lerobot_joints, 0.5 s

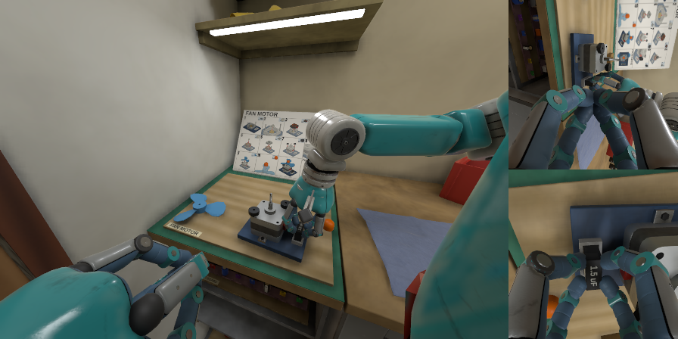R joints 3 65 -28 136 49 -87 78, 281 -341 960, 14 1 -99, 90 -42 12, 20, tips 0 -16 122, 17 0 122, 0 17 122, -17 0 122. L joints 19 13 -66 133 0 -68 -114, 265 -92 1078, 46 -76 -46, 74 4 67, 3, tips 0 8 122, 7 0 122, 0 -8 123, -7 0 122. Torso joints 602. Base. Head -44 24. Camera 142 -64 1231, 66 -63 -41, -69 -72 0
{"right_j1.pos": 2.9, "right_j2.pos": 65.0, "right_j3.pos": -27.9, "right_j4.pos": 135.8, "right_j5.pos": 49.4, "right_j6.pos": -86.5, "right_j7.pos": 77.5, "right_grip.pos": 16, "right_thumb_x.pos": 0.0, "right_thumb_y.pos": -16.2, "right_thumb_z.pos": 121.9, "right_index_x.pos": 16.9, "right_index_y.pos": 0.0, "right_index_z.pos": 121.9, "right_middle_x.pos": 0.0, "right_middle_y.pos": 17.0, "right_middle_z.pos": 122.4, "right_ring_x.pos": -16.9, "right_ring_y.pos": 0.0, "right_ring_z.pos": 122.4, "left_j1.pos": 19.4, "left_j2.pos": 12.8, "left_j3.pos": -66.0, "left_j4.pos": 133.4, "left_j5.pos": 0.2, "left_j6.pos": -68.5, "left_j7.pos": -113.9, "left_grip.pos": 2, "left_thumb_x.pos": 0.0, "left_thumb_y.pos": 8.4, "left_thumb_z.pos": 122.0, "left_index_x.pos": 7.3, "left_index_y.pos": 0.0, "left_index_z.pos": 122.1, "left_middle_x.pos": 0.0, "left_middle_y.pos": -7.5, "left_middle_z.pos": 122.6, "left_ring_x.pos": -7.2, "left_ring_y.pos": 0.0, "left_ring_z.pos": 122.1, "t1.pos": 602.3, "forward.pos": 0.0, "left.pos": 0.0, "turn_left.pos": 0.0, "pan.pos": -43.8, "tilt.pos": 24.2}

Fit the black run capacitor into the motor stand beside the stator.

{"right_j1.pos": 0.7, "right_j2.pos": 66.5, "right_j3.pos": -25.9, "right_j4.pos": 136.4, "right_j5.pos": 50.0, "right_j6.pos": -83.3, "right_j7.pos": 76.5, "right_grip.pos": 22, "right_thumb_x.pos": 0.0, "right_thumb_y.pos": -19.9, "right_thumb_z.pos": 122.4, "right_index_x.pos": 21.7, "right_index_y.pos": 0.0, "right_index_z.pos": 122.4, "right_middle_x.pos": 0.0, "right_middle_y.pos": 21.4, "right_middle_z.pos": 122.8, "right_ring_x.pos": -20.8, "right_ring_y.pos": 0.0, "right_ring_z.pos": 122.7, "left_j1.pos": 19.4, "left_j2.pos": 12.7, "left_j3.pos": -66.0, "left_j4.pos": 133.3, "left_j5.pos": 0.2, "left_j6.pos": -68.5, "left_j7.pos": -113.9, "left_grip.pos": 0, "left_thumb_x.pos": 0.0, "left_thumb_y.pos": 6.4, "left_thumb_z.pos": 120.9, "left_index_x.pos": 3.8, "left_index_y.pos": 0.0, "left_index_z.pos": 120.2, "left_middle_x.pos": 0.0, "left_middle_y.pos": -3.3, "left_middle_z.pos": 120.4, "left_ring_x.pos": -3.8, "left_ring_y.pos": 0.0, "left_ring_z.pos": 120.2, "t1.pos": 602.3, "forward.pos": 0.0, "left.pos": 0.0, "turn_left.pos": 0.0, "pan.pos": -43.7, "tilt.pos": 24.1}
